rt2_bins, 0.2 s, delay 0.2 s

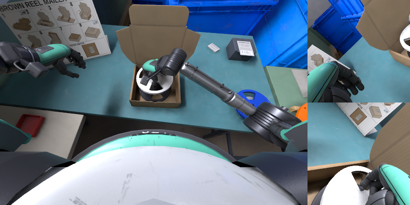R 407 17 98, 0 1 -100, 78 63 0, 15, tips 16 27 123, 15 69 124, 7 45 63, -10 43 56, -22 42 51. L 373 285 212, 12 -6 -99, -93 34 -14, 26, tips 15 -26 125, 21 -68 126, 4 -67 125, -13 -67 122, -27 -70 109. Base. Head 0 63. Camera 83 2 562, 41 0 -91, 0 -100 0

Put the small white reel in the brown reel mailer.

0 128 128 114 128 127 128 255 128 127 128 128 128 128 128 128 128 128 128 128 128 128 128 128 128 128 128 128 128 185 128 128 128 128 128 128 128 128 128 128 128 128 128 128 128 128 128 128 128 128
